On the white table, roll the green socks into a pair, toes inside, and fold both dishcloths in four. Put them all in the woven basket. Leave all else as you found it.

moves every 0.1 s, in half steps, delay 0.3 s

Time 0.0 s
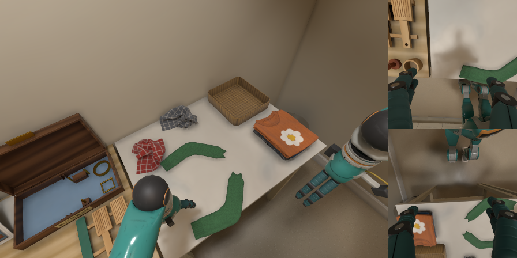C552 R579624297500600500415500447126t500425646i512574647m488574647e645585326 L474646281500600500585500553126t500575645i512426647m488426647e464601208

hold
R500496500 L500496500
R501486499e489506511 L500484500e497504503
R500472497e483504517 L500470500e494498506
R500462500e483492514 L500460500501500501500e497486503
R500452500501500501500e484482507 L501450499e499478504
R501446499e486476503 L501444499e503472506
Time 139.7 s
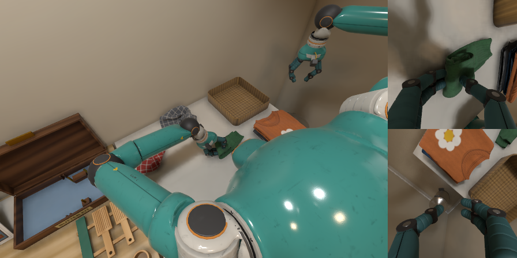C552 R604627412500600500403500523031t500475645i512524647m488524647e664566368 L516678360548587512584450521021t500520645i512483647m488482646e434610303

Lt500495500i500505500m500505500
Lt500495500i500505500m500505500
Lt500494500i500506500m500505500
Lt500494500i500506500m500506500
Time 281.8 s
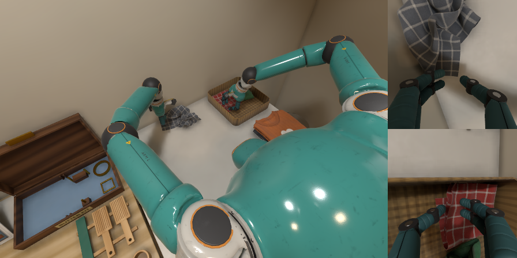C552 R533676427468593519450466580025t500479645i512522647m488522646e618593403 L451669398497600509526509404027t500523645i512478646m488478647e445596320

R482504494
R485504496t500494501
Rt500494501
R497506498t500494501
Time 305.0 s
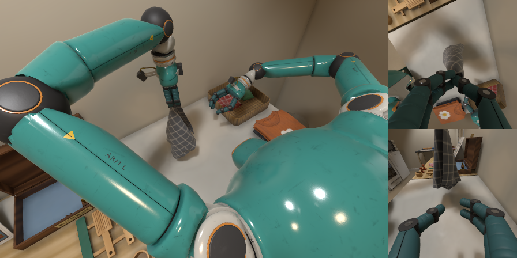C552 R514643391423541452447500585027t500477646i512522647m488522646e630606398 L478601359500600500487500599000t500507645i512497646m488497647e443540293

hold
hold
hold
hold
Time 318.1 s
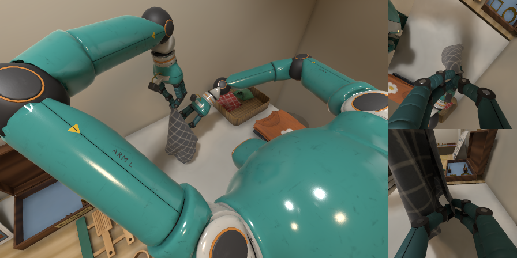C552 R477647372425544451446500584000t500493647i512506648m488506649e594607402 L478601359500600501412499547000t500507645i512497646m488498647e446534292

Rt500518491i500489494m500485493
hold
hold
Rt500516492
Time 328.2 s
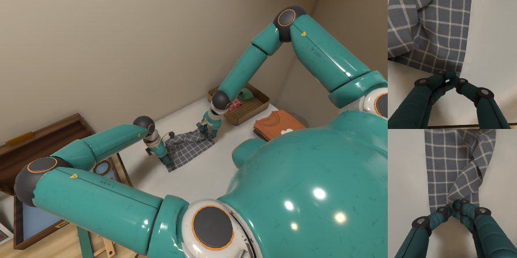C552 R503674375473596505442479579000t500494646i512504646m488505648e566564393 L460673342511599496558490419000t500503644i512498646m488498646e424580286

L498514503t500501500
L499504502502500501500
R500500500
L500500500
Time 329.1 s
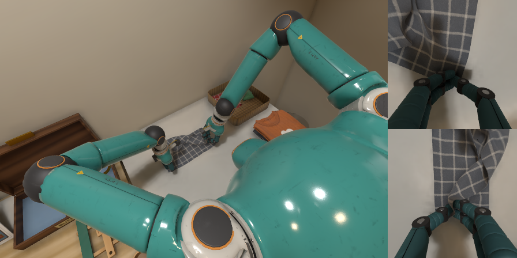C552 R505677373473596505442479579000t500494646i512504646m488505648e565566394 L461680342503600502559500419000t500505643i512497646m488497646e424582287

R504500495t500485501i500515501 L503500492503500502500m500490500
R504500495t500494500i500507500m500507500 L503500492
R504498495t500499500i500502500 L505500494503500502500i500498500
R502498497 L507500495t500499500
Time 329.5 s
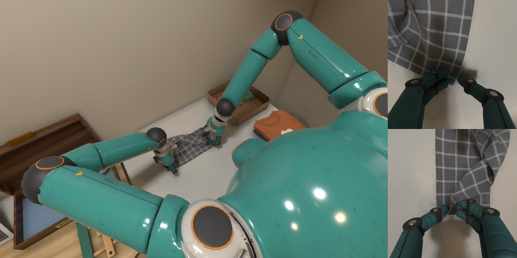C552 R506676372473596505442479579025t500478645i512520646m488520646e566566394 L462680341501600504559503419024t500522645i512481647m488481647e424582286

R504498495 L505496494503500502500t500499500
R505494494 L502488494
R508482496495500496500 L502472494498502499500
R511472496491500493500 L498456493497500498500m500501500
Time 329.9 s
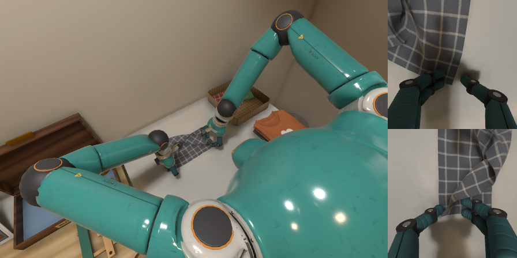C552 R507676371473596505442479579032t500475645i512524646m488524646e566566394 L463680339499600506559505420029t500524645i512478646m488478647e423582285

R511458499483500486500e528476504 L488440486494500495500
R510450500478498483500e542492515 L478426480492500494500
R497452500485480486500e529500512 L460420476
R483464499496458492500e503504502 L445422472
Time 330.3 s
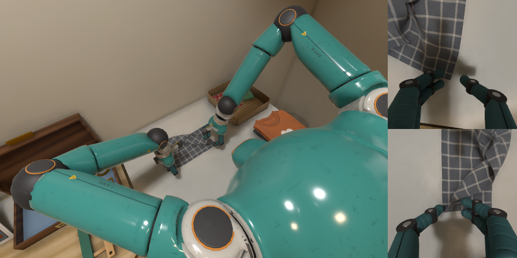C552 R509672370477597501442486580032t500475645i512524646m488524646e570561394 L462672337500600505559504419028t500523645i512478646m488478647e423576281

R467474500505444497500 L430430479498502499500
R457480500511440499500 L419438490497504500500
R456488498513438500500 L412450502498506503500
R453490499512436501500 L410458514498508503500
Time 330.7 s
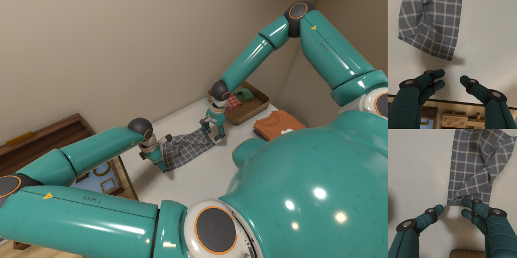C552 R507662370486599490425497567032t500475645i512524646m488524646e572562395 L452655332502600503559501419028t500523645i512478646m488479647e422567265

R451496495510438500500 L415464517498506503500
R451502492511438499500e450518479 L425470518498506503500
R450508489510438497500e447522476 L455482513e503492510
R450512486508438496500e449530475
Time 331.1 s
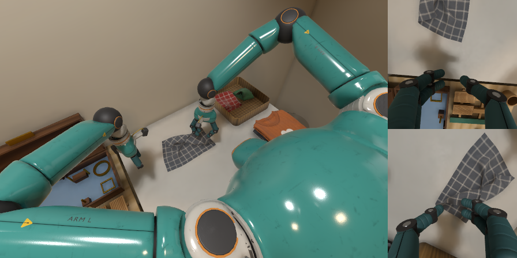C552 R497659370491599493403493524032t500475645i512524646m488524646e563566392 L433644333501600501555500416028t500523645i512478646m488479647e423566261

R453516486507436495500e451532472
R454516487507438495500e453530469
R459514488505446497500e458528470
R464512487504456498500
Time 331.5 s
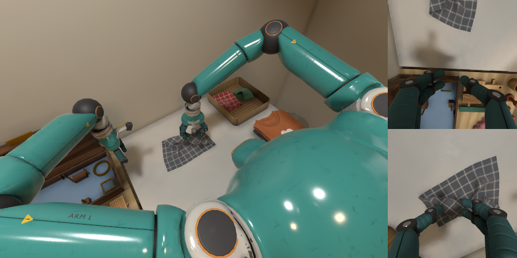C552 R486661367497600497403496477032t500475645i512524646m488524646e551573387 L425640335501600500553500415028t500523645i512478646m488479647e423565262

R478508493503474500500 L500500500
hold
hold
hold
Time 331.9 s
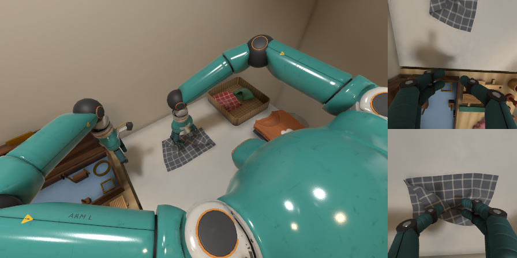C552 R478664364500600499418500442032t500475645i512524646m488524646e544578381 L425641335500600500553500415028t500523645i512478646m488479647e423564262

hold
R521490509500522500500
R543480516500544500500
R551480519499556502500e543460529
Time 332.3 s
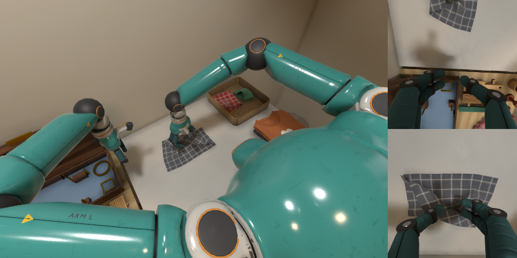C552 R477664365500600500419500441032t500475645i512524646m488524646e544578381 L425641335500600500553500415028t500523645i512478646m488479647e423564262

R550488517496562505500e545464527 L505502504
R545494515492566507500e549472528 L522516517500506500500
R541500512490566510500e549478528 L541532535500510500500
R539506512490566510500 L555540546499514502500
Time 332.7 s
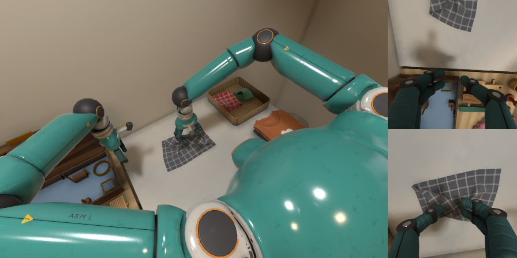C552 R486661368498600499404498471032t500475645i512524646m488524646e553570387 L425641335500600500553500415028t500523645i512478646m488479647e423565262

R537508511490564510500 L560542550500516500500
R535508510490564513500 L563540552502514501500
R537510508490566513500e540476511 L563540552502512501500
R535508507489566511500 L563538552500510500500
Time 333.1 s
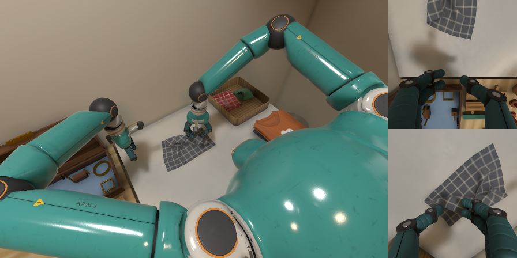C552 R495662370489599495403491522032t500475645i512524646m488524646e564566393 L435648343500600500546500411028t500523645i512478646m488479647e423568274

R532506507490564510500 L562534551501508498500
R531508506491556508500 L558532546501508498500e521516564
R526506505494544508500 L548524540500506500500
R515504504496526505500 L528514522
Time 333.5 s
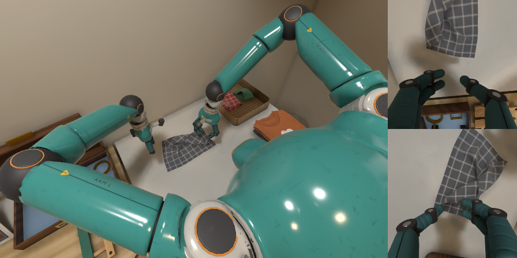C552 R502663372477597496426486566032t500475645i512524646m488524646e572561395 L449656354500600500538500407028t500523645i512478646m488479647e426573290

R504500501
hold
hold
R497530510499500494500e483516499 L510514513500482500500
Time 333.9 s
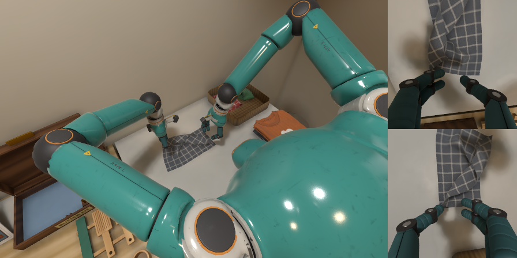C552 R507664373472596499448486584032t500475645i512524646m488524646e575560396 L458661361500600500535500406028t500523645i512478646m488479647e429574298

R495556519497500490500e472536501 L520530526500464500500
R496558515498500493500 L521540532500454500500
R498544509 L521538529502452501500
R500534503 L517538521502464501500
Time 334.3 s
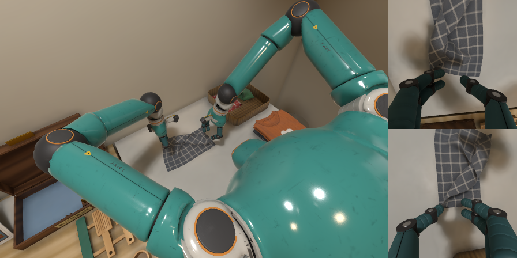C552 R507669374475597498447488584032t500475645i512524646m488524646e572564396 L459663363500600500543500410028t500523645i512478646m488479647e431576301

R500524500 L512536514500480500500
R500514500 L507534508500492500500
L505530504
R500502500 L500524503
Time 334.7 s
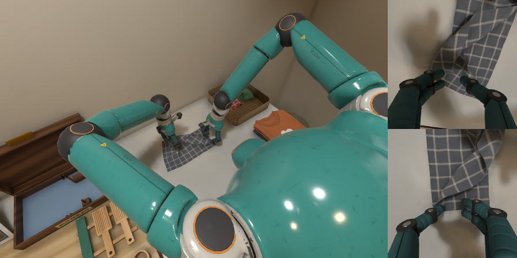C552 R506678376477597498447490584032t500475645i512524646m488524646e570570397 L463671369500600500568500427028t500523645i512478646m488479647e435581308

L500518500
L500510500
hold
Rt500499501
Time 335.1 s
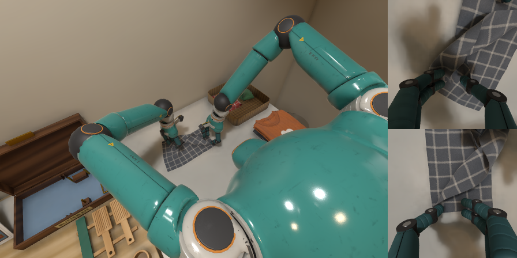C552 R506679376477597497447490584031t500476645i512524646m488524646e570571397 L464677369500600500570500428028t500523645i512478646m488479647e435585309

hold
Lt500496500i500504500m500504500
L500500500t500495500i500505500m500505500
R499504502 L500502500t500495500m500505500
Lt500495500i500505500m500505500
Lt500495500i500505500m500505500
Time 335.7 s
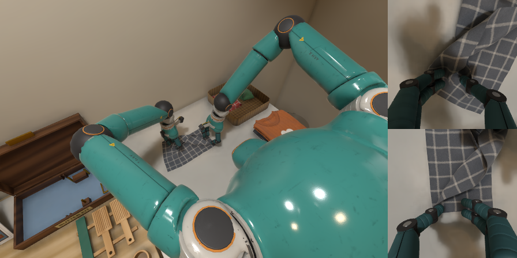C552 R506679376477597497447490584031t500476645i512524646m488524646e570571397 L464678369500600500569500428023t500520645i512480647m488481647e436585309

Lt500495500i500505500m500505500
Rt500498501 Lt500495500i500505500m500505500
Lt500495500i500505500m500505500
Lt500495500i500505500m500505500
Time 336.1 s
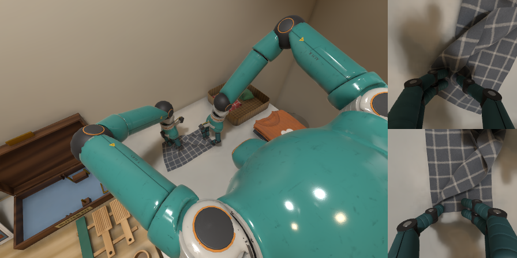C552 R506679376477597497447490584031t500476645i512524646m488524646e570571397 L464678369500600500569500428011t500514645i512485647m488486647e436585310

Lt500495500i500505500m500505500
Lt500495500i500505500m500505500
Lt500495500i500505500m500506500
Lt500494499i500506499m500507499
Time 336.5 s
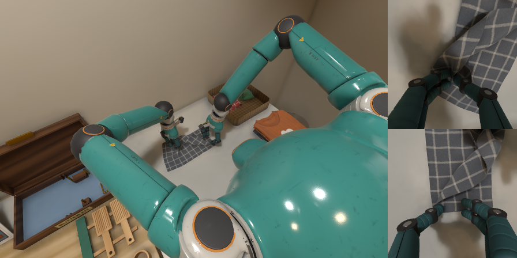C552 R506679376477597497447490584031t500476646i512524646m488524646e570571397 L464678369500600500569500428001t500509646i512491647m488492647e436585310

Rt500497500 Lt500498499i500507499m500508499
Li500508499m500504499
Lt500493497i500505498m500506497
Rt500498501 Lt500486494i500508496m500510495
Rt500501500i500499500m500498500 Lt500480491i500512493m500514493
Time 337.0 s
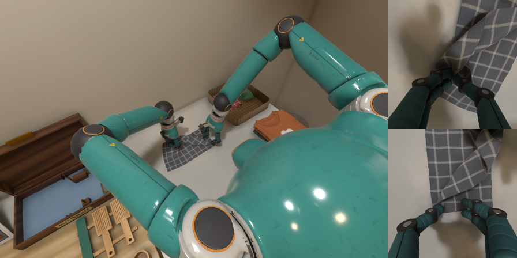C552 R506679376477597497447490584032t500475645i512524646m488524646e570571397 L464678369500600500569500428000t500510647i512493648m488494649e436585310

Rt500505499i500496499m500496499 Lt500479490i500514493m500516492
R500504500t500508498i500494499m500494499 Lt500480490
L500502500
R500504500t500503500i500498500
Ri500499500
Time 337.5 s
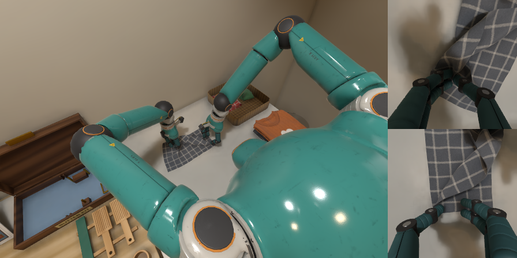C552 R506679376477597497447490584025t500479644i512521646m488521646e570571397 L464678369500600500569500428000t500509647i512493648m488493648e436585310

Rt500498501 L501502498
Ri500500501m500500501
Rt500497502i500501501m500501501
hold
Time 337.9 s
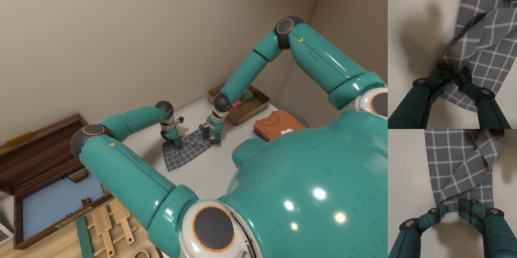C552 R506679376477597498447489584019t500483643i512519645m488519646e570571397 L464679369500600500569500428000t500509647i512493648m488493648e436585310

L501500498
Rt500498501
hold
L500500500
hold
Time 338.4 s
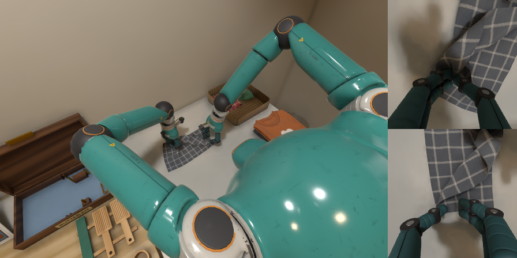C552 R506679376477597497447489584020t500482644i512520646m488519646e570571397 L464679369500600500569500428000t500509647i512493648m488494648e435585309

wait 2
L498484496
L496468492
L492462484500504500500
L489464476500508500500
L486468469500512500500
L486474463500516500500
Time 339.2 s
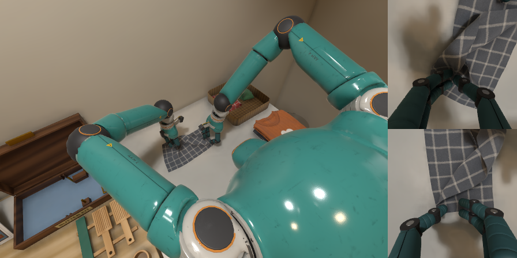C552 R506679376477597497447489584020t500482644i512520646m488519646e570571397 L464674368500600500569500428000t500509647i512493648m488494648e434582307

L487482462498516499500e483478466
L489490466498514499500e487482472
Rt500497501 L493496479
hold
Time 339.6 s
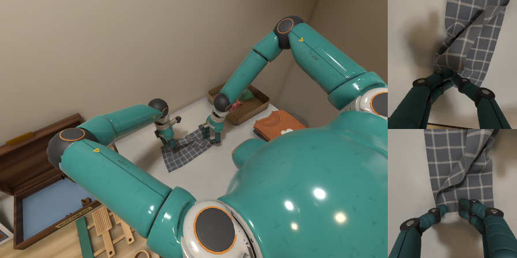C552 R506679376477597497447489584020t500482644i512520646m488519646e570571397 L461667360499600501561501421000t500509647i512493648m488494648e430577299

hold
hold
R500504500 L500500500
L500502497
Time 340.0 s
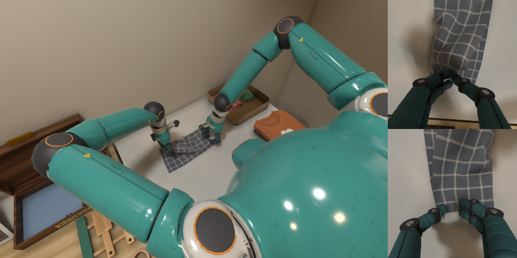C552 R506679376477597498447489584020t500482644i512520646m488519646e570571397 L460667356500600500558500418000t500509647i512493648m488494648e429575297

L502506481496504492500
L503512464494506485500
L502518456494506482500
L503522457495506483500
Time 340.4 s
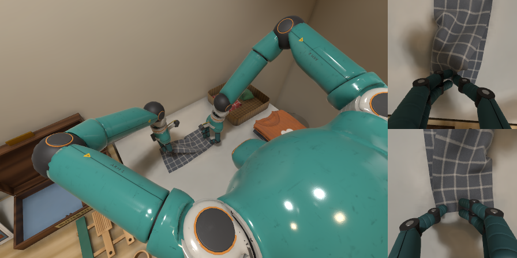C552 R506679376477597497447489584020t500482644i512520646m488519646e570571397 L460667355502600499557498418000t500509647i512493648m488494648e428576295

L504526462497504495500
L503530470498502503500
L500530484504500508500
L497528495510500510500
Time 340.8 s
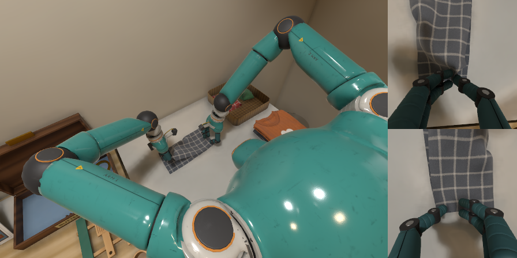C552 R506679376477597498447489584020t500482644i512520646m488519646e570571397 L461672345511599495553489416000t500509647i512493648m488494648e425579289

L492524501510500510500
L492520504508500506500
Rt500492501i500504500m500505500 L495512503505500504500
Rt500491502
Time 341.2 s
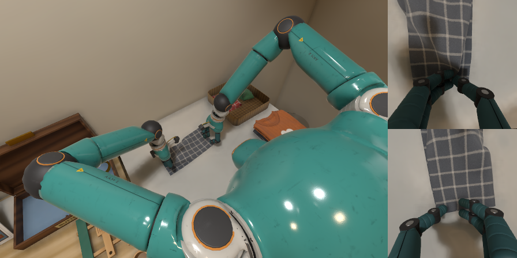C552 R506679376477597498447489584020t500482644i512520646m488519646e570571397 L460678344504600500553497415000t500507646i512494647m488496647e424581288

Rt500490502m500504500
Rt500491502
Rt500491502 Li500512494m500513494
L501502498502500501500t500490494i500506496m500506496
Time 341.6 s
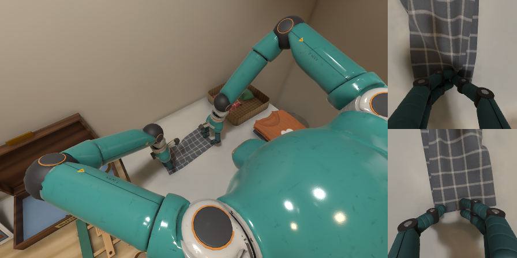C552 R506679376476597498447489584028t500478644i512523646m488524646e570571397 L459679344503600502553500415000t500507646i512495647m488496647e424582288

Rt500492502 L502502497t500505498i500493499m500493499
L502502494502500501500t500515500i500485500m500484500
Rt500493503 L503502492503500502500t500517500i500483500m500482500
L504500495t500514501m500482501
L504500495502500501500t500509500i500494500m500486500
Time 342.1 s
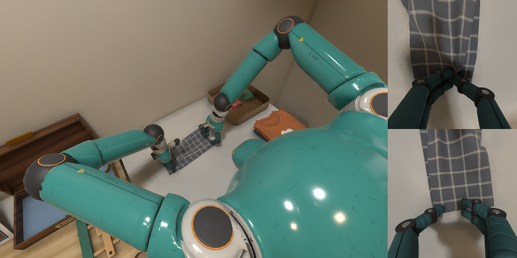C552 R506679376476597497447489584031t500475645i512524646m488524647e570571397 L459679344502600503553501415000t500508644i512493646m488494646e424582288

L503500492503500502500
Rt500495502 L503500492m500499500
L505498494504500501500t500498500i500502500m500503500e501492498
Rt500496501 L504496495t500491498i500506499m500508499e501490496
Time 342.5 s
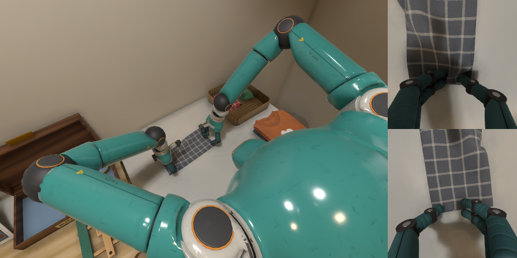C552 R506679376477597497447490584033t500474646i512524646m488524647e570571397 L460679342501600505553504415030t500524645i512478646m488475646e424581287

L501484496t500485496i500510497m500512497
L500472497498500499500t500486495i500510497m500511497
Rt500496501 L492454504496500499500t500505502i500496501m500498501
Rt500496501 L481442511492500497500
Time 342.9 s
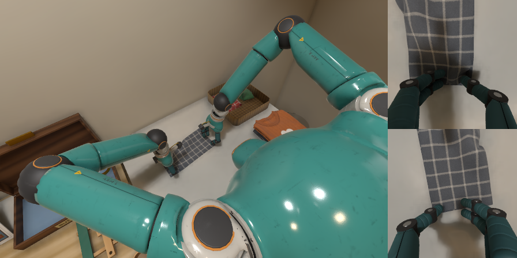C552 R506679376477597497447490584032t500474646i512524646m488524647e570571397 L461679341500600507553506416024t500520644i512481646m488478646e424579285

L468438521492500497500
L458440528493500499500
L452452536
Rt500497501 L453466537498500503500t500501500
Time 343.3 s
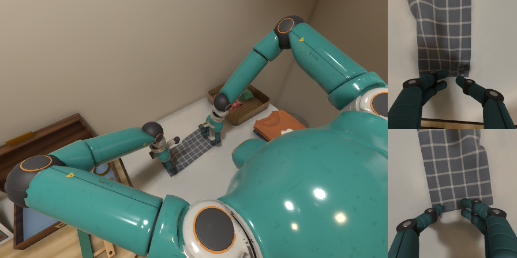C552 R506679376477597497447490584032t500474646i512524646m488524647e570571397 L458668342501600504553502415022t500520645i512481646m488480646e424573283

L470484522498500503500
hold
L499500502
hold
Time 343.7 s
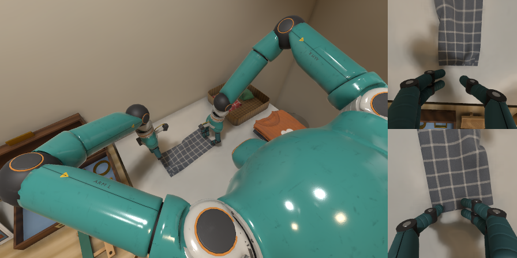C552 R506679376477597497447490584032t500474646i512524646m488524647e570571397 L449658349500600501553500415027t500522645i512479646m488478646e425571284

R502504501t500494501i500503500m500503500 L496498499
R500488500 L479486488
R494470498501496498500t500493501 L460470476e494482459
R485458493504476495500t500498500 L450460466e495474451
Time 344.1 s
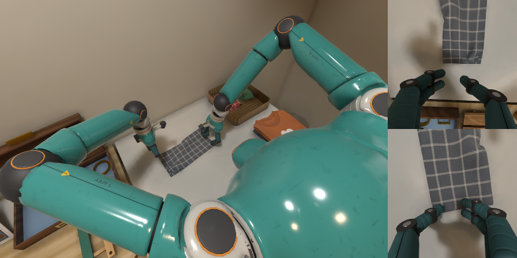C552 R506679376477597497447490584032t500474646i512524646m488524647e570571397 L448658349500600500553500415027t500523645i512479646m488478646e425571284

R480460490506456492500t500502499 L444458461
R473464486506444489500t500504499 L443458463
R468468485507436488500 L443458466
R465474483507432488500 L448462469
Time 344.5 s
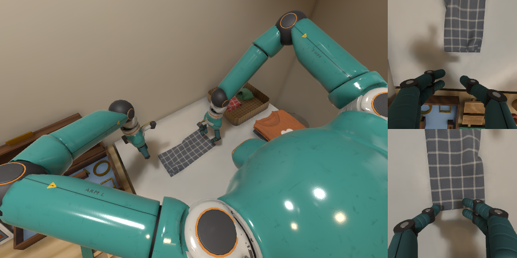C552 R503671375480598496433490573040t500469646i512526646m488527647e569567396 L437650342500600501553500415027t500523645i512479646m488478646e423566273

R462482480507434491500e459510481 L457470474
R460490479507434495500e456514478 L477484484
R458496480505432497500e456520478 L494494495
R458502480505432497500
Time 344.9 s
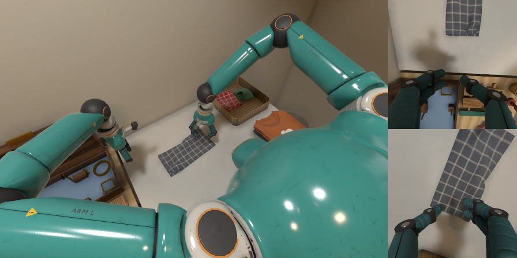C552 R496665371492600495405494532037t500472646i512527646m488527647e562569392 L426641336500600501553500415027t500523645i512479646m488478646e423564263

R456502478507434498500
R457502477507432498500
R460504479507434498500
R464502482506444499500e464514472
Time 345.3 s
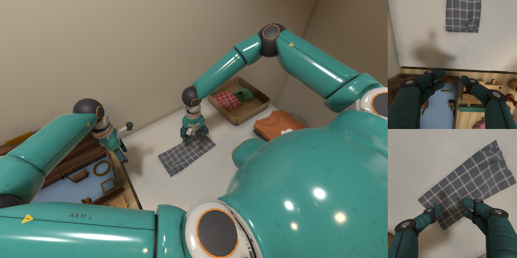C552 R487665366497600496402496481037t500472646i512527646m488527647e552573387 L425640335500600500553500415027t500523645i512479646m488478646e423564262

R470500484504454498500e470508474
R482502491503474500500
R495502496
R500500500500500500500 L500500500
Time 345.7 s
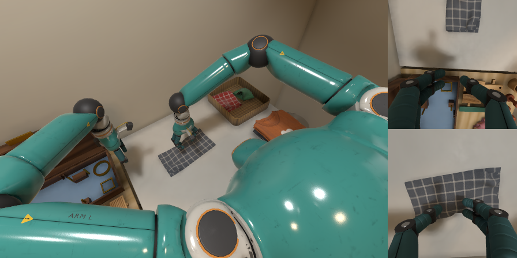C552 R479665362500600500419500441037t500472646i512527646m488527647e544577381 L425640335500600500553500415027t500523645i512479646m488478646e423564262

hold
hold
hold
hold
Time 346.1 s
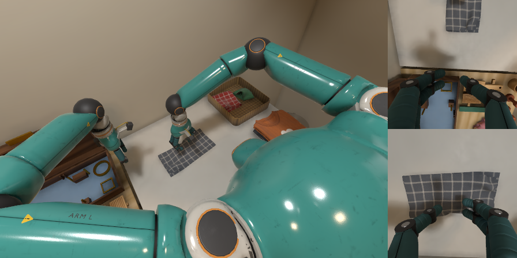C552 R478665362500600500421500438037t500472646i512527646m488527647e544578381 L425640335500600500553500415027t500523645i512479646m488478646e423564262

R508534499500502500500
R515568497500506500500
R512574497
R504556498e494530495
R502530497
